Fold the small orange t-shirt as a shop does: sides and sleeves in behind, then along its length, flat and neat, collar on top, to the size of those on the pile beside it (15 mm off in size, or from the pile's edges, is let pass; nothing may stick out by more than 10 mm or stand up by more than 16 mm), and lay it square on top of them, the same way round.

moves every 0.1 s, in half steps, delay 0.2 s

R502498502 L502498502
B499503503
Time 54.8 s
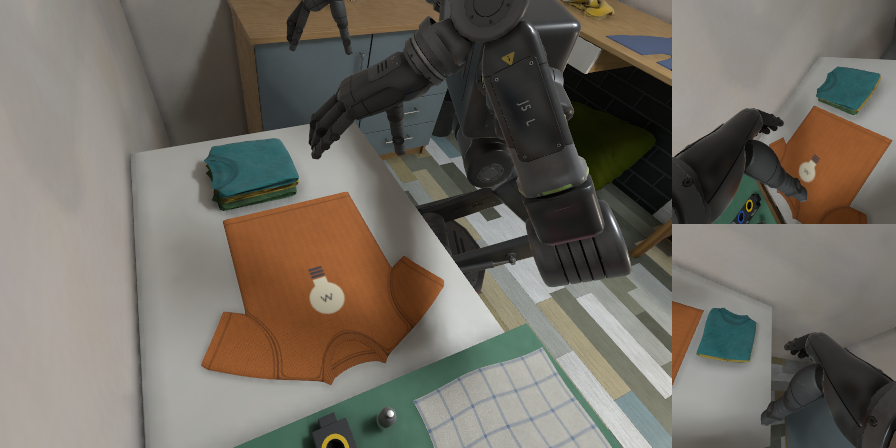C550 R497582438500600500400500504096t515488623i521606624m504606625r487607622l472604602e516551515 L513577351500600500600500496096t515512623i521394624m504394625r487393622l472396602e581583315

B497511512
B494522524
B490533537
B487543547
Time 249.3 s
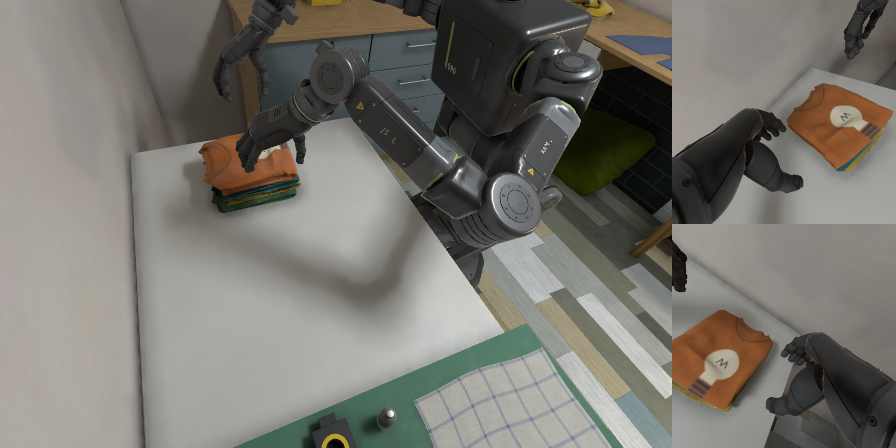C550 R455609436504599487410498456070t515504624i521589626m504589626r487590622l472590609e496569530 L478609380499599514600501505075t515498625i521408625m504408625r487408621l472407608e566592336

R510494508500494500500
L506496501500498500500
hold
hold
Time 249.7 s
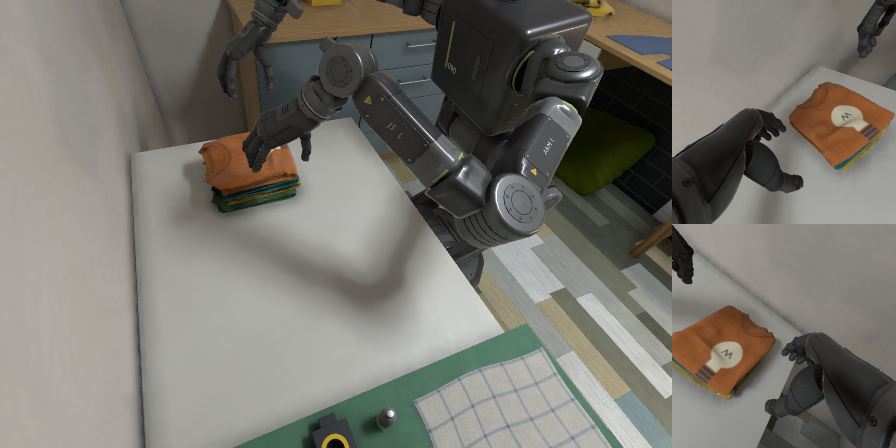C550 R457609439507599488413500450075t514502624i521592626m503592626r487593622l472593608e497570533 L481608380498599514599501512075t515498625i521408625m504408625r487408621l472407608e566592336

hold
L496502499500496500500t500498500i500502500m500501500r500501500l500501500
L491504498498494500500t500493500i500504500m500502500r500503500l500503501
L487508497498492500500t500497500i500503500m500504500
L487510495498490500500t500495500i500504500m500503500r500504500l500504501
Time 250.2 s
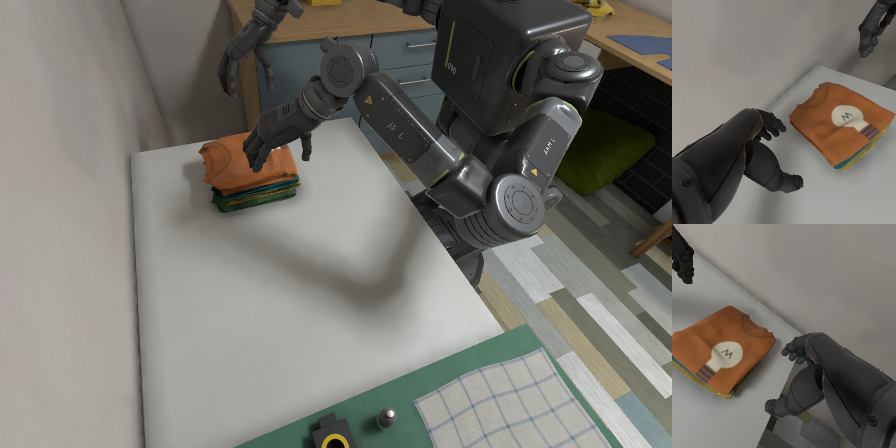C550 R458609439506599488413499450076t514502624i521592626m503592626r487593622l472593608e497570533 L480609380498599514599501513074t515498625i521409625m504408625r487408621l472407608e566592336

L485512495498488500500t500499500
L485512495496488501500t500498500r500505500l500504500
L483514495496488503500t500492500i500505500m500503500
L482516493496488501500t500496500i500505500m500505500r500504500l500504500
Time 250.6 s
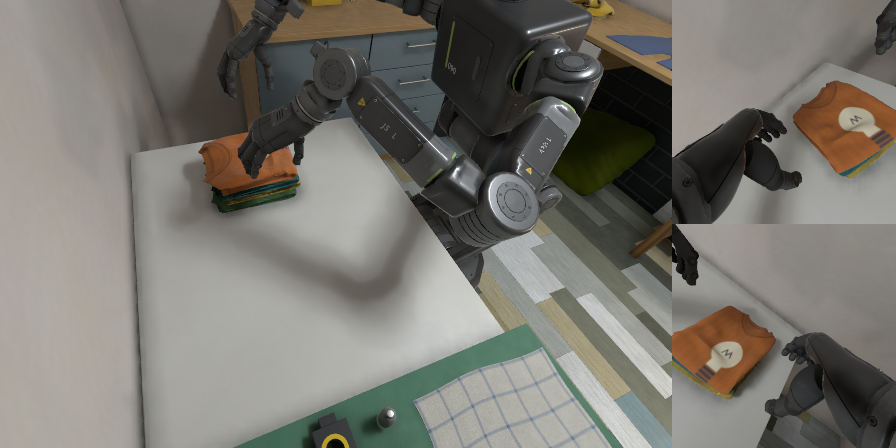C550 R458609439506599488413499450076t514502624i521592626m503592626r487593622l472593608e497570533 L477611379497599513598501519064t515492625i521414625m504412625r487413621l472412609e565593337

L483518495496488501500t500497500i500504500m500505500r500503500
L481518496494488501500t500498500i500504500m500505500r500505500l500504500
L481520496494486501500m500505500
L481520496494488499500i500501500m499500500r500504500l500504500
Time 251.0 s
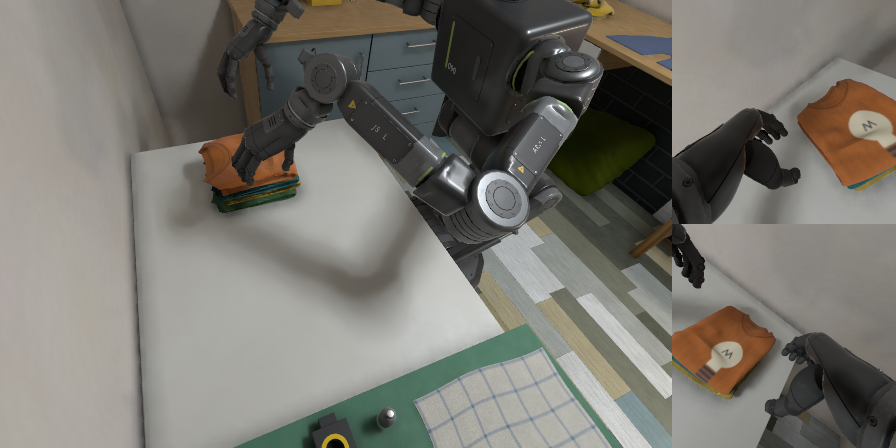C550 R458609439506599488413499450076t514502624i521592626m503592626r487593622l472593608e497570533 L473614378495599510596502527055t515487625i521419625m504416625r487417621l472416609e562594339

L481522496496488499500t500492499i500505500m500502500l500502500
L481522496496488499500t500496500i500504500m500504500r500503500l500503500
L483522495494488499500i500503500r500502500
L483522497494488499500t500499500i500501500m500501500r500502500l500502500
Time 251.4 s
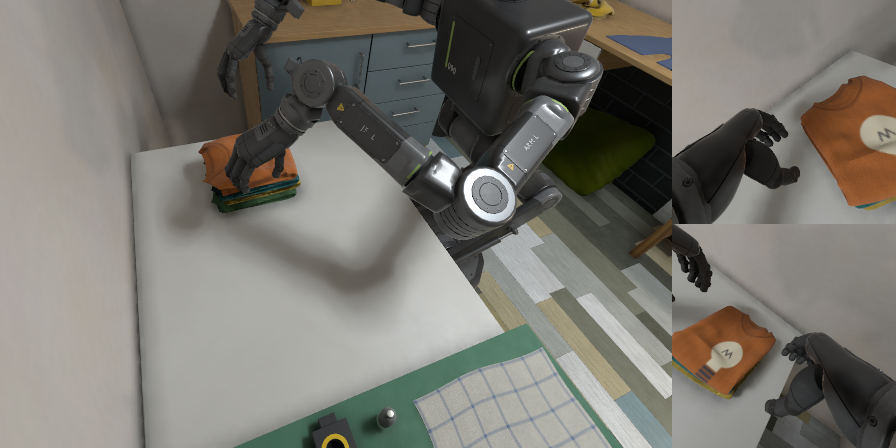C550 R458609439506599488413499450076t514502624i521592626m503592626r487593622l472593608e497570533 L469619377495600506594503535049t515484624i521422625m504419625r487422621l472420609e559595342

L483522497494490499500t500491499i500505500m500501500
L484524499493490497500t499500500i501500500r500502500l500501500
L484522501493490497500t500496500i500503500m500503500r500501500
L484520501493490497500t500503500i500499500m500503500r500501500l500501500
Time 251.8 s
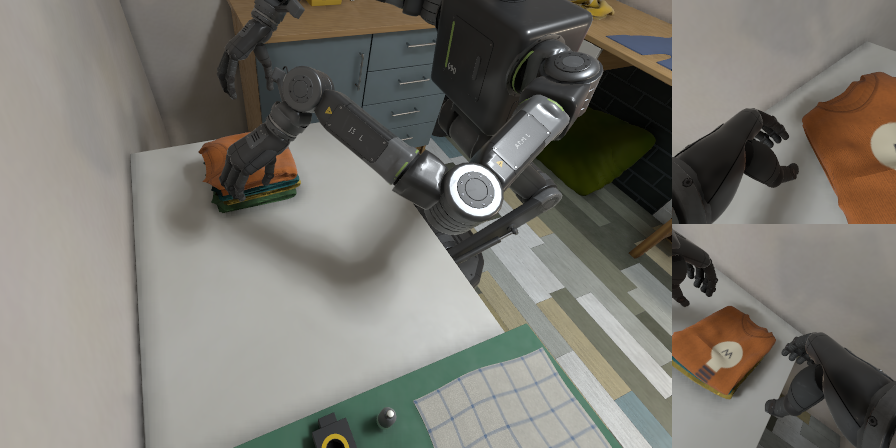C550 R458609439506599488413499450076t514502624i521592626m503592626r487593622l472593608e497570533 L465624376495600502590503543040t515479624i521426625m504423625r487425621l472423609e556597345

L486520503
L491520504498496498500
L495518505498496500500
L497514507498498500500
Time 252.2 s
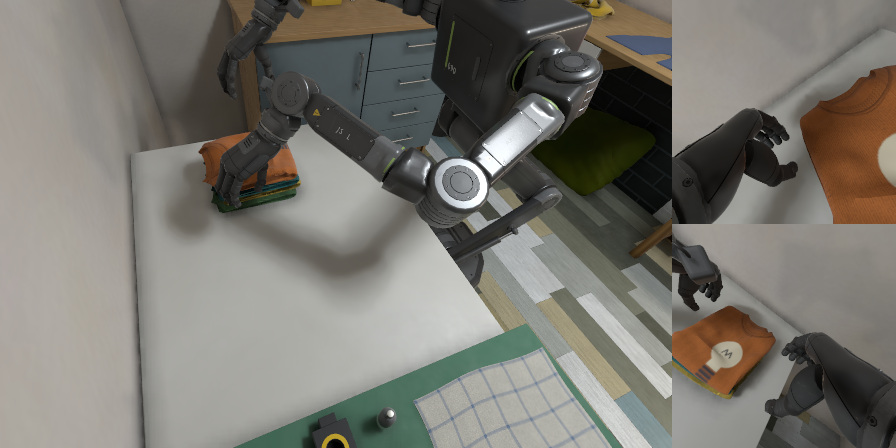C550 R457609439506599488413499450076t514502624i521592626m503592626r487593622l472593608e497570533 L462629376498600497588503548037t515479624i521427625m504426625r487426621l472424609e552597350

L498512509
L498510509e495500505
L498506509e495498503
L499502506
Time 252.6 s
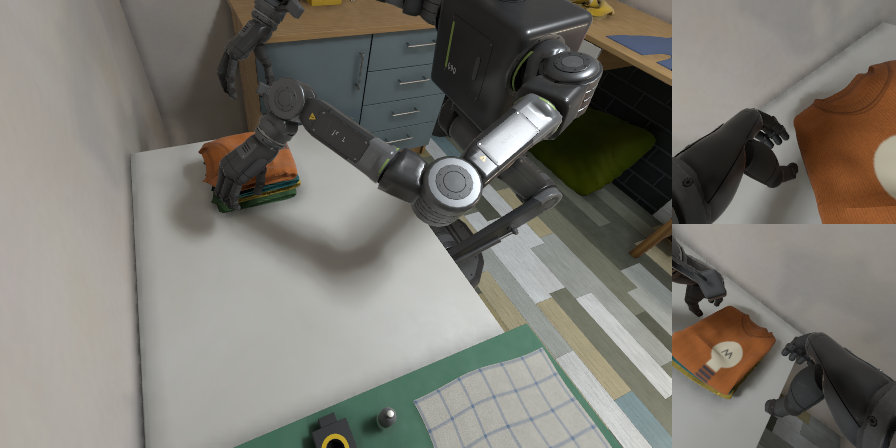C550 R458609439506599488413499450076t514502624i521592626m503592626r487593622l472593608e497570533 L461632377498600496587504549038t515480624i521427625m504426625r487426621l472424609e551599351

L500498508
L498496509
L498494511
L498494511
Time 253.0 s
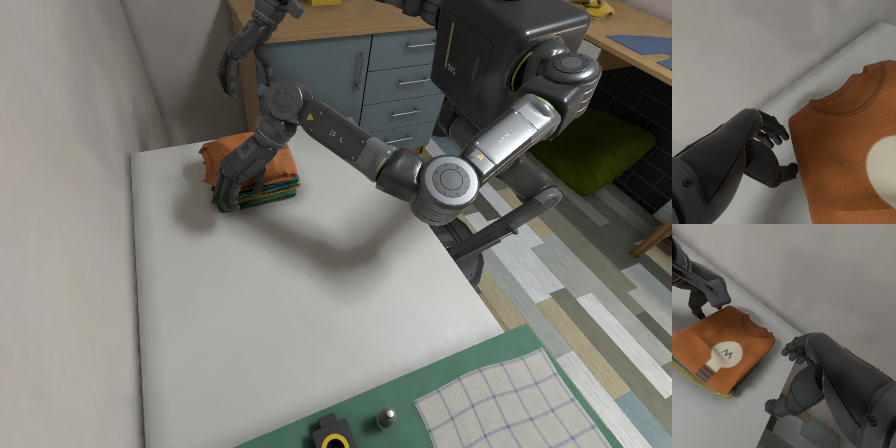C550 R457609439506599488413499450076t514502624i521592626m503592626r487593622l472593608e497570533 L460634379498600496587504549038t515480624i521427625m504426625r487426621l472424609e550599352

L498492511
L498492511
L498494511
L498496511
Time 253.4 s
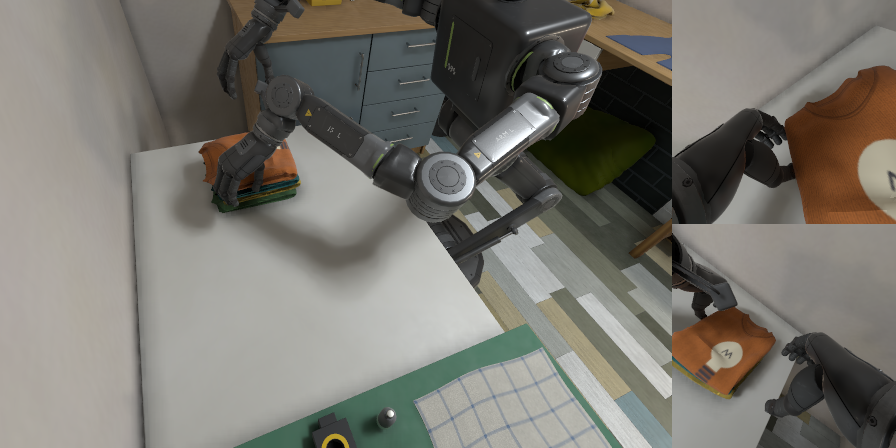C550 R457609439506599488413499450076t514502624i521592626m503592626r487593622l472593608e497570533 L459633381498600496587504549038t515480624i521427625m504426625r487426621l472424609e549598353

L498496509
L498496509
hold
hold
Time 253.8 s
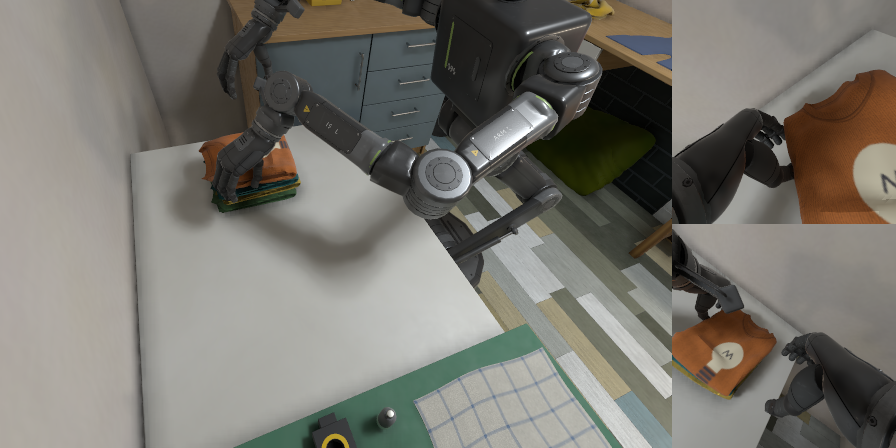C550 R457609439506599488413499450076t514502624i521592626m503592626r487593622l472593608e497570533 L458632382498600496587504549038t515480624i521427625m504426625r487426621l472424609e548598355

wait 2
L502498502
hold
L501498504
L499498504
L499498506
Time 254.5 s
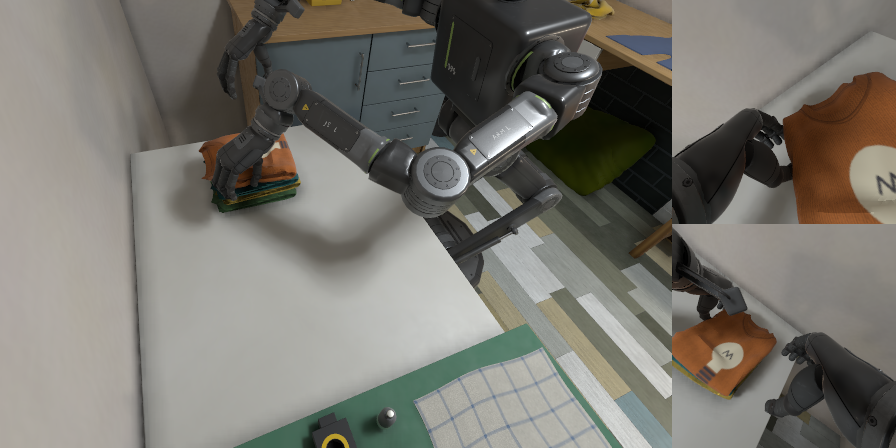C550 R457609439506599488413499450076t514502624i521592626m503592626r487593622l472593608e497570533 L458632383498600496587504549038t515480624i521427625m504426625r487426621l472424609e547598355

L499498506
L499498506t501500501
L499498506
L499498506
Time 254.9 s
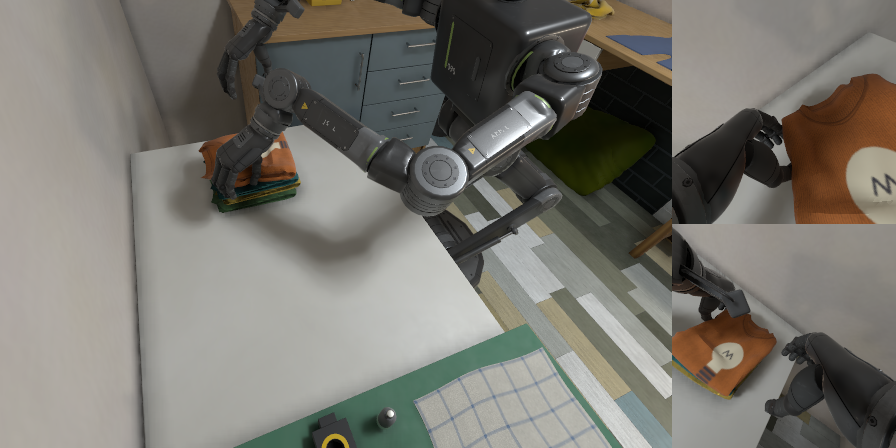C550 R457609439506599488413499450076t514502624i521592626m503592626r487593622l472593608e497570533 L458632384498600496587504549038t515480624i521427625m504426625r487426621l472424609e547598356

L499498506
hold
L501498504t501501500
hold
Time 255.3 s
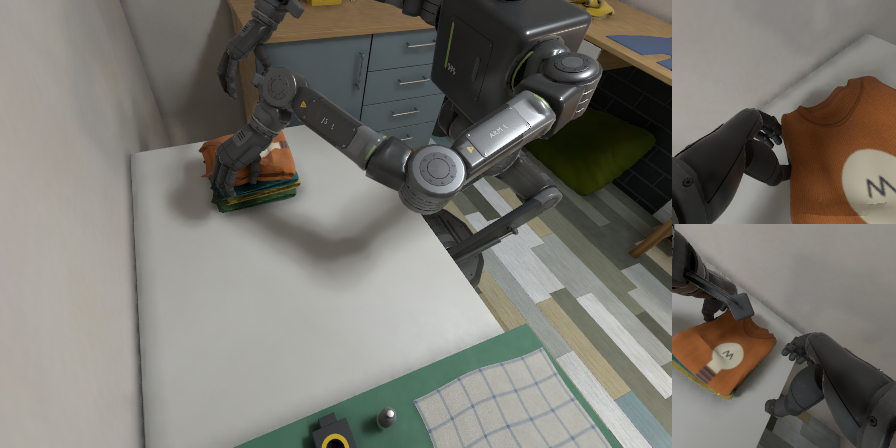C550 R457609439506599488413499450076t514502624i521592626m503592626r487593622l472593608e497570533 L457632386498600496587504549038t515479625i521427625m504426625r487426621l472424609e546598357

hold
Lt500501499
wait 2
L505498495
L506498491
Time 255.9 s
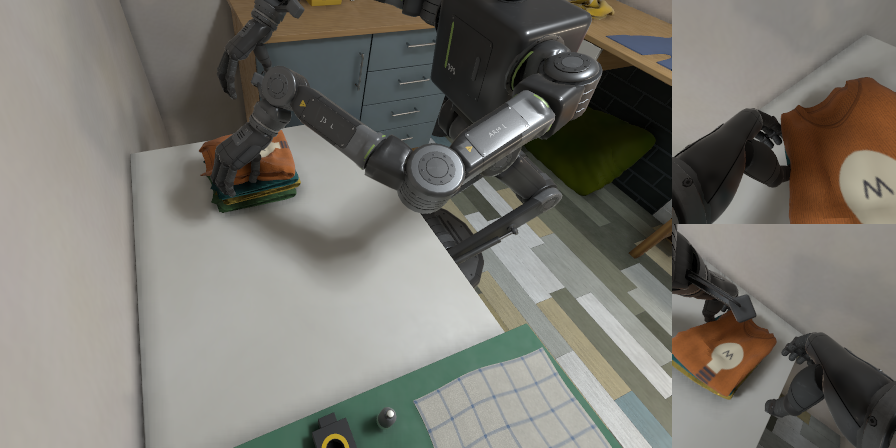C550 R457609439506599488413499450076t514502624i521592626m503592626r487593622l472593608e497570533 L457632386498600496587504549039t515480624i521427625m504426625r487426621l472424609e546598358

L508498488r500502500l500502500
L508498488t500495500i500503500m500501500r500506500l500506500
L507498486502500502500t501490499i500505499m500502500
L509498484t501488498i500506499m500503499
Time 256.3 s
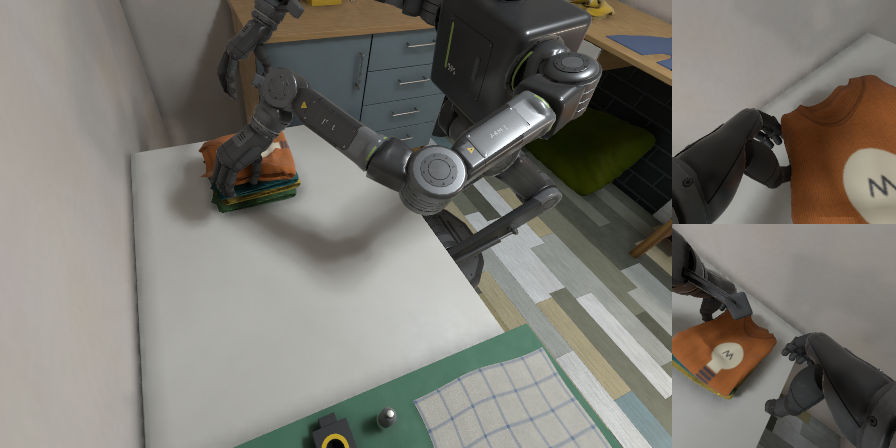C550 R457609439506599488413499450076t514502624i521592626m503592626r487593622l472593608e497570533 L457632385498600496587504549039t515481624i521427625m504426625r487426621l472424609e547598357

L509496482502500502500t500493499m500503500r500503500l501503500
L509496482502500502500t500499500r500503500l501503500
L510494481505500503500t499510502i500494501m500497501r500494500l500494500
L512492481507500503500l500493500
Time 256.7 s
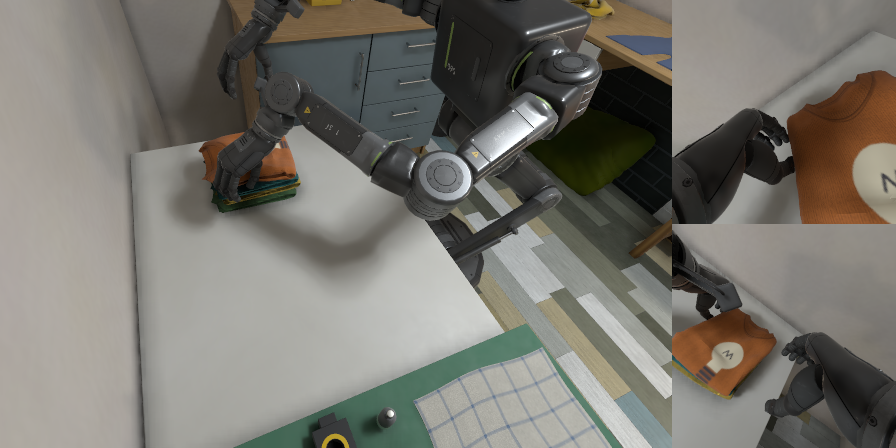C550 R457609439506599488413499450076t514502624i521592626m503592626r487593622l472593608e497570533 L459632382497600497587504549024t516470623i521433624m504429624r487432621l472430609e549599354

L515488483507500505500
L517484484507500505500
L518482486509500504500
L516482489509500504500e518494480
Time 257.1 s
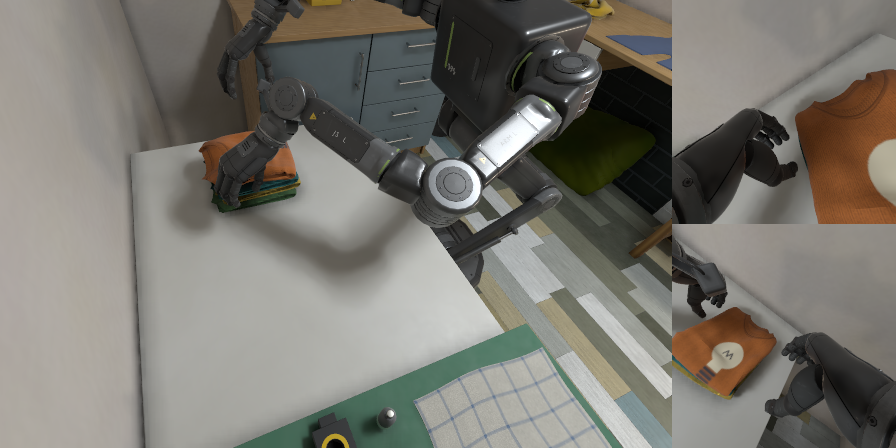C550 R457609439506599488413499450076t514502624i521592626m503592626r487593622l472593608e497570533 L460631378495600501587504549037t515479624i521427625m504427625r487427622l472425609e552599350

L515482493507502505500
L513482495505502505500t500501500l500499500
L514482497507502503500
L514484497507502503500i500499500m500499500r500499500
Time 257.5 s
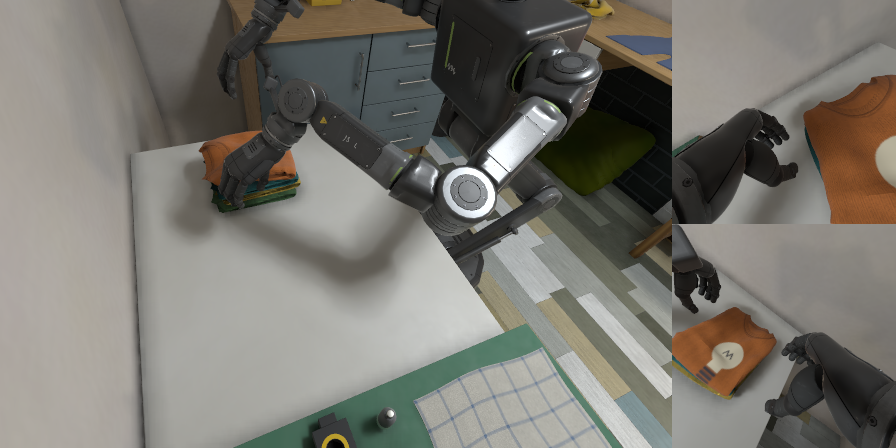C550 R457609439506599487413499450076t514502624i521592626m503592626r487593622l472593608e497570533 L463628376492599507587504549038t515479624i521427625m504427625r487426622l472424609e556599346

L514482499505504503500
L516482499504506501500t500501500r500499500l500499500
L515482501504506501500
L513482501502504502500i500499500m500499500r500499500
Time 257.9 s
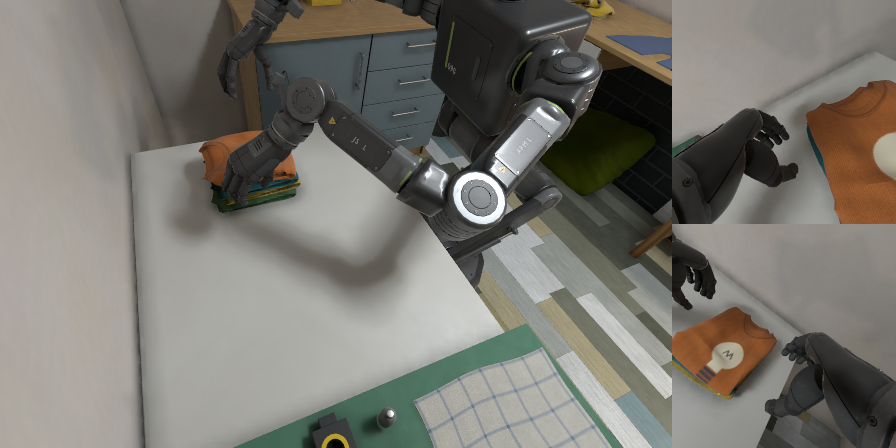C550 R457609439507599488413499450076t514502624i521592626m503592626r487593622l472593608e497570533 L465625376490599511588504548039t515480624i521426625m504426625r487426622l472424609e559599344

L513484501502504502500
L513484501502504502500t500501500l500499500
L511486502502504502500
L509488504502504502500
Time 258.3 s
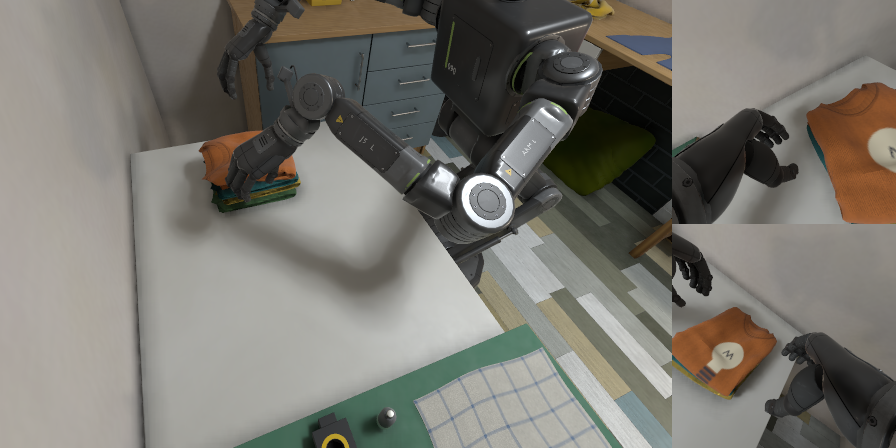C550 R458609439506599488413499450076t514502624i521592626m503592626r487593622l472593608e497570533 L468622376490599513589504545041t515481624i521425625m504425625r487425622l472423609e561598342

hold
L504496501500502500500
L502498500
hold
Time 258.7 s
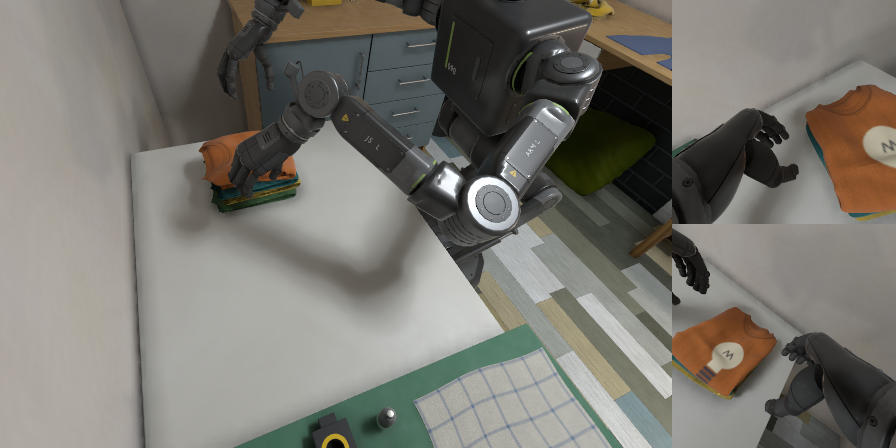C550 R458609439506599488413499450076t514502624i521592626m503592626r487593622l472593608e497570533 L469620377489598515591504542042t515481624i521425625m504425625r487425622l472422609e562598341

hold
L501496506498500498500
L498494511
L497494515496500499500
L497496517496500499500
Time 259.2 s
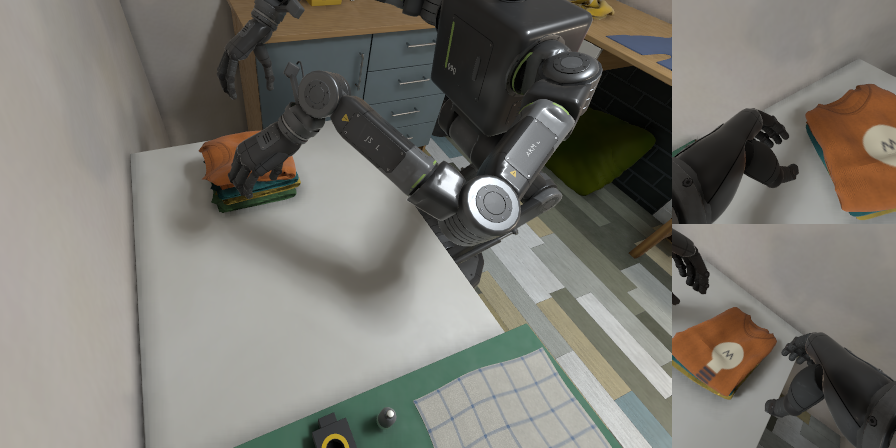C550 R458609439506599488413499450076t514502624i521592626m503592626r487593622l472593608e497570533 L469620377490598514591503542042t515481624i521425625m504425625r487425622l472422609e562598341

L498496519495500497500
L496494519495498497500r500499500
L496494519493498497500
L494496522493500497500
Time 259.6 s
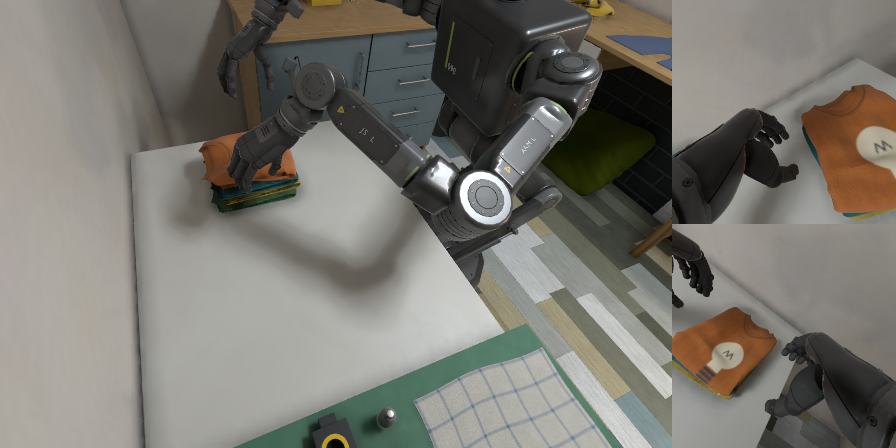C550 R458609439506599488413499450076t514502624i521592626m503592626r487593622l472593608e497570533 L468620380491599512591503542042t515481624i521425625m504425625r487425622l472422609e559597343

L494498522493500497500
L495498524493500497500
L495496524493500497500
L495496524493500497500
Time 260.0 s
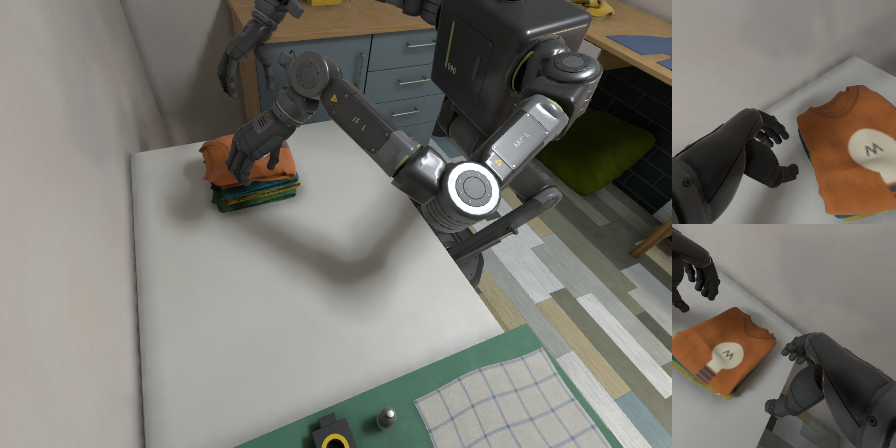C550 R458609439506599488413499450076t514502624i521592626m503592626r487593622l472593608e497570533 L467619384493599507591503542042t515481624i521425625m504425625r487424622l472422609e555596346

L495496524493500497500
L495500524493500497500
L493504526493500497500
L493508526493500497500
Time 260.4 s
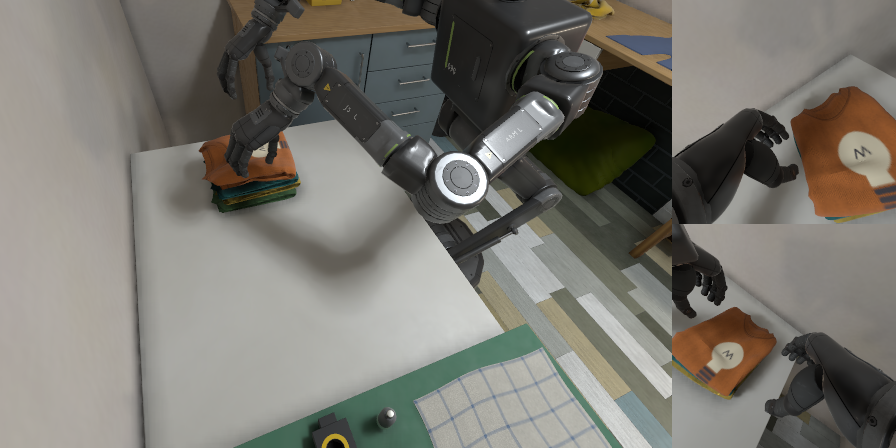C550 R457609439506599488413499450076t514502624i521592626m503592626r487593622l472593608e497570533 L466619388495600503591503542042t515481624i521425625m504425625r487424622l472422609e551595350

L494510522495500497500e484494520
L497512515496500499500e488496513
L500514508
L502520502
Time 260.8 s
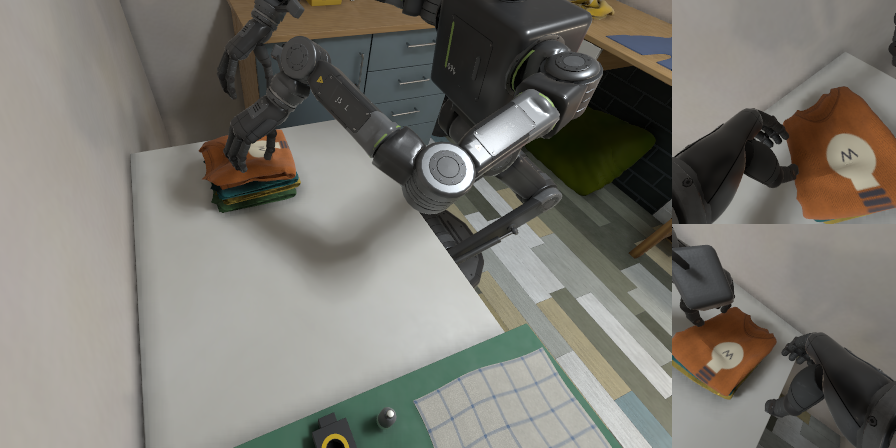C550 R457609439506599488413499450076t514502624i521592626m503592626r487593622l472593608e497570533 L464621393497600498591503542042t515481624i521425625m504425625r487424622l472422609e547594354

L503520495
L505520493
L505518495
L504516497
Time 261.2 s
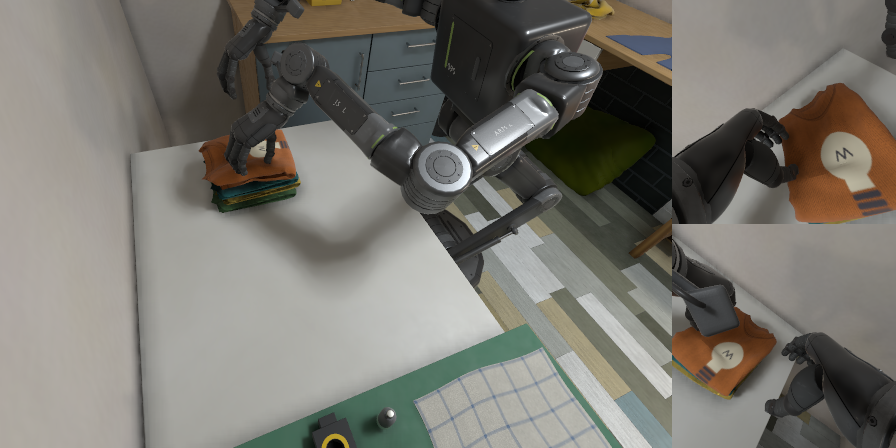C550 R457609439506599488413499450076t514502624i521592626m503592626r487593622l472593608e497570533 L464625393497600497591504542042t515481624i521425625m504425625r487424622l472422609e547595355

L502514498
L502514498
L502512498
L504510499
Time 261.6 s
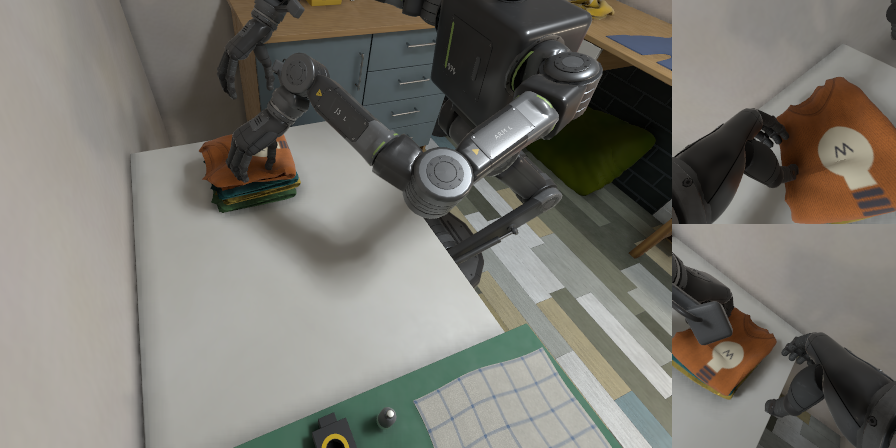C550 R457609439506599488413499450076t514502624i521592626m503592626r487593622l472593608e497570533 L464628393497600497591504542042t515481624i521425625m504425625r487424622l472422609e548597354

L504506499t500501500i500499500
hold
L502498500
L502492500
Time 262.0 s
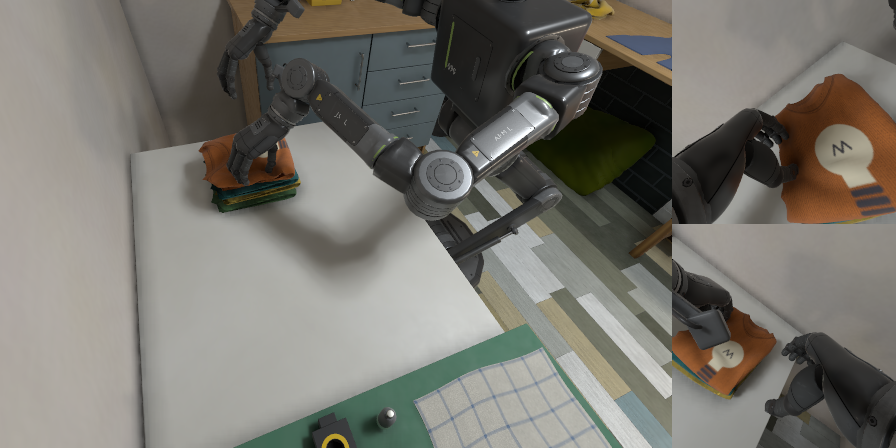C550 R458609439506599487413499450076t514502624i521592626m503592626r487593622l472593608e497570533 L464630393497600497591504542042t515481624i521425625m504425625r487424622l472422609e549599354

L502486500
L502480500i500499500
L502476500500500500500t501501500
L502474500t500501500
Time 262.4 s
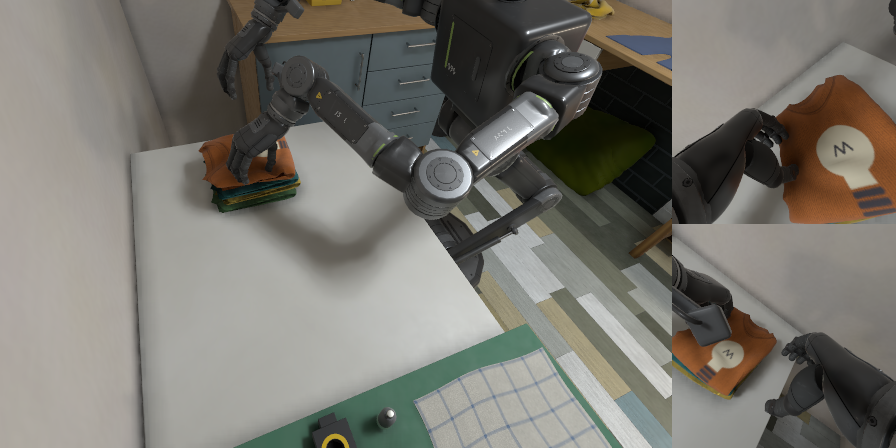C550 R457609439507599488413499450076t514502624i521592626m503592626r487593622l472593608e497570533 L464629392497600497591504542042t515482624i521424625m504425625r487424622l472422609e548598354

L504476499
L504476499t500499500i500501500
L507476494502500502500
L510474488504500501500
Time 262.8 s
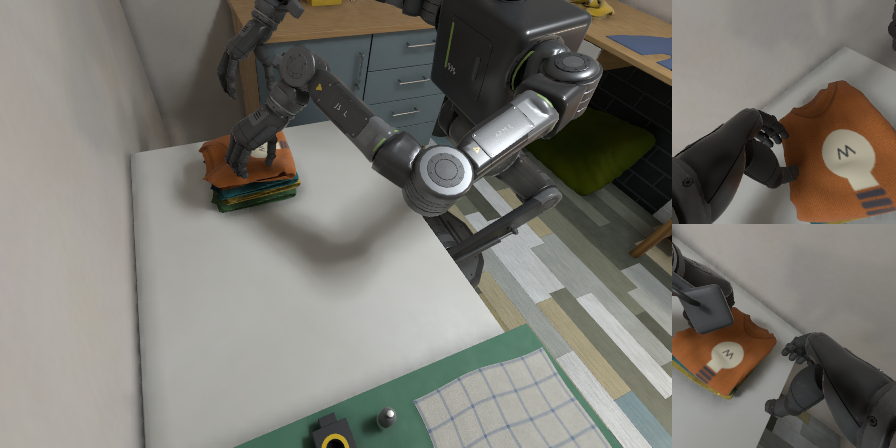C550 R457609439506599488413499450076t514502624i521592626m503592626r487593622l472593608e497570533 L464624392497600497591504542043t515483624i521424625m504425625r487424622l472422609e548596354

L515476483507500503500
L516476478509500504500
L518480478509500504500e523496473
L518482478509500504500
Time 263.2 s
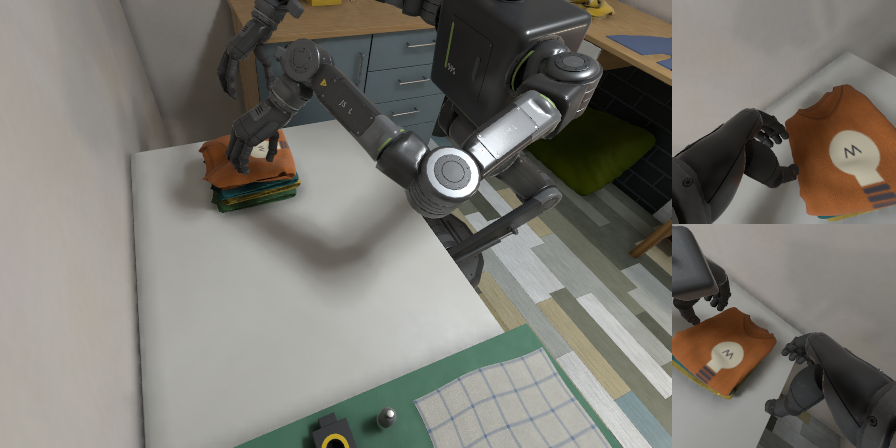C550 R457609439506599487413499450076t514502624i521592626m503592626r487593622l472593608e497570533 L466620390496600500591503542042t515482624i521425625m504425625r487424622l472422609e549595352

L519482482507500505500
L519486482507500503500
L519488482506500501500
L519488484506500501500
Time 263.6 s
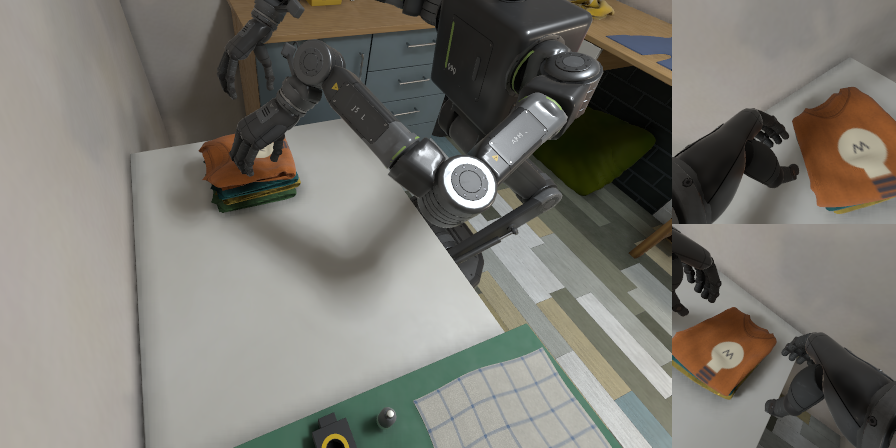C550 R458609439506599488413499450076t514502624i521592626m503592626r487593622l472593608e497570533 L469617386493600506591504542042t515482624i521425625m504425625r487424622l472422609e554594347

L520488486505500503500
L520490486505500503500
L518492486
L516494489504500501500
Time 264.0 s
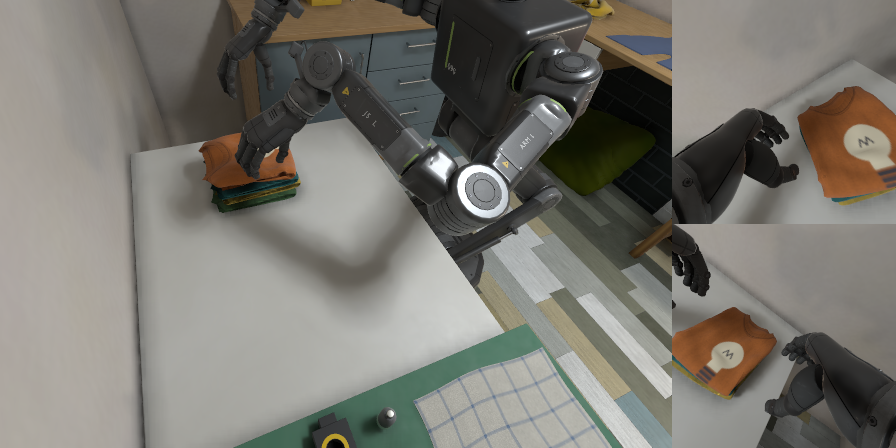C550 R457609439506599488413499450076t514502624i521592626m503592626r487593622l472593608e497570533 L472615383492599510591503542042t515482624i521425625m504425625r487424622l472422609e557595343

L514494491
L514496491502500502500
L509496494502500502500
hold
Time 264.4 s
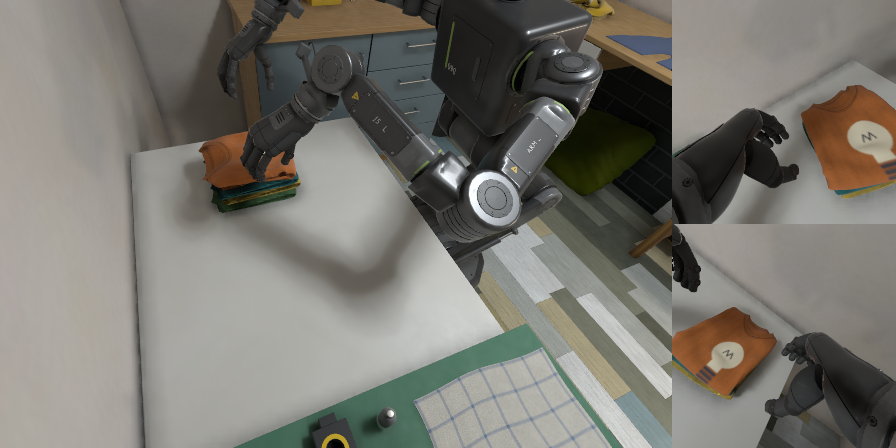C550 R458609439506599488413499450076t514502624i521592626m503592626r487593622l472593608e497570533 L475614381491599512591503542042t515482624i521425625m504425625r487424622l472422609e561596341

hold
hold
R509494504l500501500 L512492500500504500500t500502500i500498500m500497500r500498500l500498500
R516492507502500500500t501499500i500501500m501501500r500501500l500502499 L522486498500506498500t500503500i500497500l500497500
R520488510 L530480496500506498500t500504500i500496500m500496500r500496500l500496500
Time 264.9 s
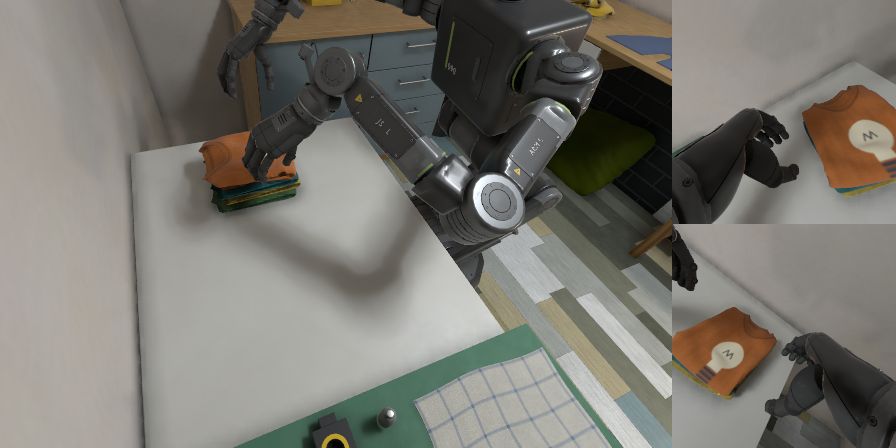C550 R457609439506599488413499450076t514502624i521592626m503592626r487593622l472593608e497570533 L476614380490599513590503542042t515482624i521425625m504425625r487424622l472422609e562596340

R522488510502498500500t500498500i499501500m500501500r500501500 L532480497498506498500i500498500m500498500r500498500l500498500
R523488512t500499500 L536480497498506498500t500505500i500496500m500496500r500496500l500496500
R525488511t500498500i500502500m500502500r500502500l500503499 L538478496497506496500t500502500i500498500m500498500r500498500l500498500
R527488513t500499500 L540478496499508496500t500505500i500494500m500495500r500495500l500495500
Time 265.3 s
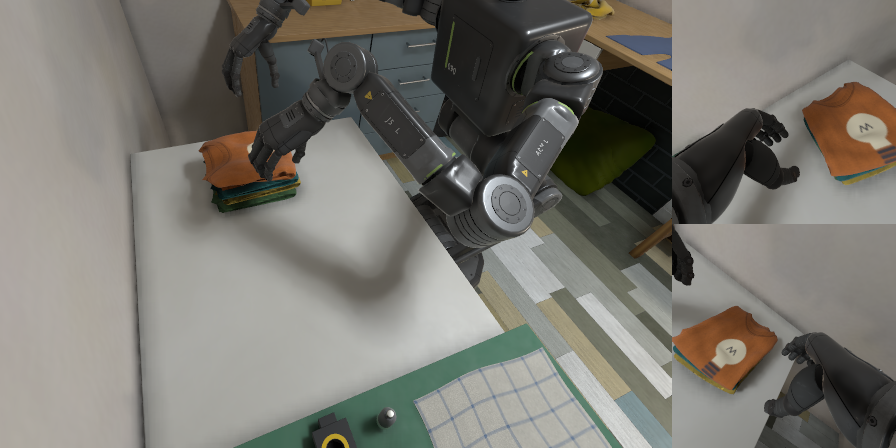C550 R461607440507599489414500450078t515501624i521593626m504593626r487593622l473593608e497569535 L481611380492599513592502539049t515485624i521421625m504421625r487420621l472418609e565595337

R529488512502498500500t500499500l500504499 L542480497499508496500t500502500i500498500m500498500r500498500l500498500
R531488514t500499500 L546482497497508496500t500506500i500494500m500494500r500494500l501495500e525486481
R531486514i500501500m500502500r500501500e507488513 L547482499497508496500t500502500i500498500m500498500r500498500l501499500
R531488514t500499500 L549482498495508497500t500506500i500494500m500494500r500494500l501498500
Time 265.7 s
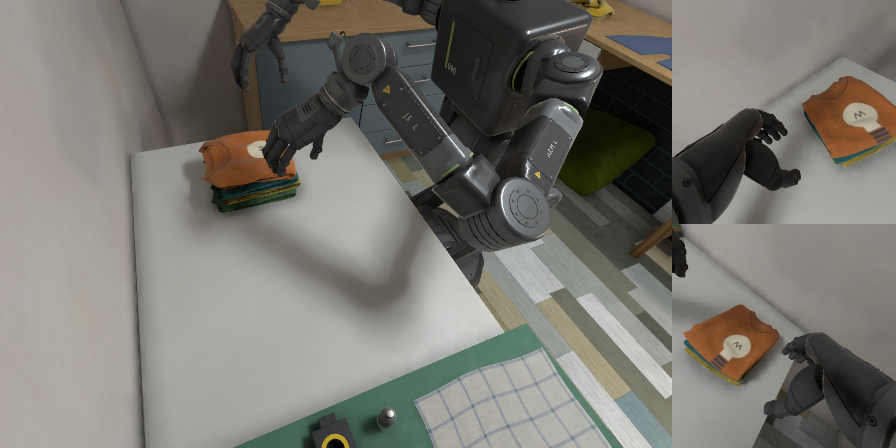C550 R466605442507599489414500449081t515499624i521595626m504595626r487595622l473595607e499568538 L488607379494599512594501534058t515490624i521416625m504416625r487416622l472413609e569593334

R533488514502500500500t500499500i500502500r500502500l499503499 L549482498496508499500t500503500i500498500m500498500r500498500l500499500
R533490514t500499500 L549486500496508499500t500506500i500495500m500495500r500494500l499493498
R533488514502498500500t500499500m500501500 L549488500498508498500t500503500i500498500m500498500r500498500l499495498
R533490514t500499500i500501500r501501500 L551490500495508497500t500505500i500495500m500495500r500495500l500495498
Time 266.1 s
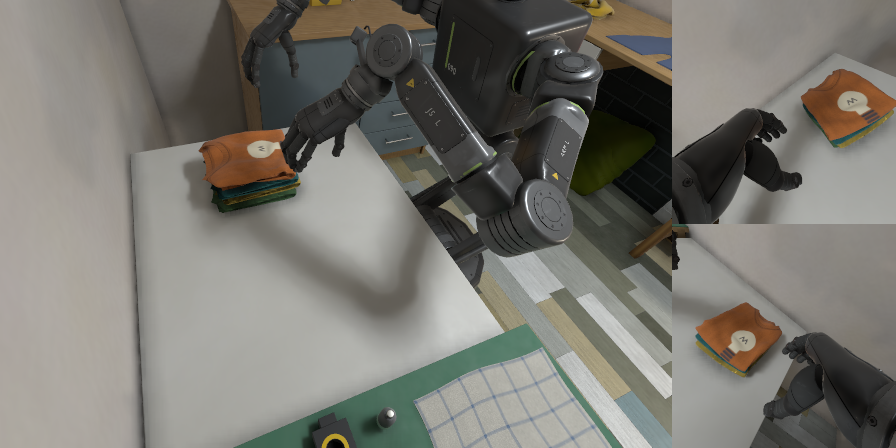C550 R472603445507599490414501449084t515498624i521596626m504596626r487596622l473596607e500567541 L498604378496599510596501529069t515495625i521411625m504411626r487411622l473412609e574591330

R533490514502498498500t500499500m500502500r501501500l500501500 L551490502495506497500t500503500i500497500m500497500r500497500
R533490514t500499500r500501500 L549490502496506499500t500504500i500496500m500495500r500496500l500496499
R531490514t500499500i500501500r500501500 L547490502496506499500i500497500r500497500
R529492512502500500500r500501500l500502499 L546492503495506497500t500503500i500497500m500497500r500497500l500498499
